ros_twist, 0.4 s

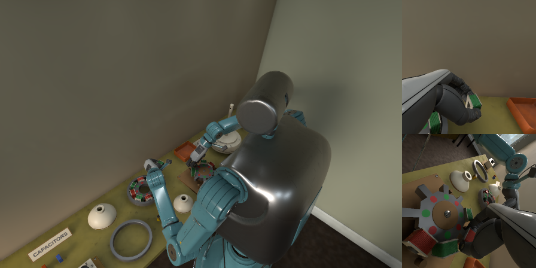R 408 -53 825, 23 -12 -96, 6 99 -11, 26, tips 13 29 124, 16 69 127, 3 70 126. L 521 93 839, 18 -74 -64, -97 -24 1, 25, tips 16 -26 124, 21 -66 125, 4 -66 125. Base. Camera -104 570 1733, 47 -59 -65, -74 -67 8

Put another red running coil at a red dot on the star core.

right_twist: {linear: {x: 0.054, y: -0.006, z: 0.009}, angular: {x: 0.06, y: -0.07, z: -0.10}}
right_gripper: {position: 0.011}
right_thumb: {thumb_x: 0.000, thumb_y: 0.000, thumb_z: 0.000}
right_index: {index_x: 0.000, index_y: 0.000, index_z: 0.000}
right_middle: {middle_x: 0.000, middle_y: 0.000, middle_z: 0.000}
left_twist: {linear: {x: 0.000, y: 0.000, z: 0.000}, angular: {x: 0.00, y: 0.00, z: 0.00}}
left_gripper: {position: 0.011}
left_thumb: {thumb_x: 0.000, thumb_y: 0.000, thumb_z: 0.000}
left_index: {index_x: 0.000, index_y: 0.000, index_z: 0.000}
left_middle: {middle_x: 0.000, middle_y: 0.000, middle_z: 0.000}
cmd_vel: {linear: {x: -0.003, y: 0.000}, angular: {z: 0.000}}
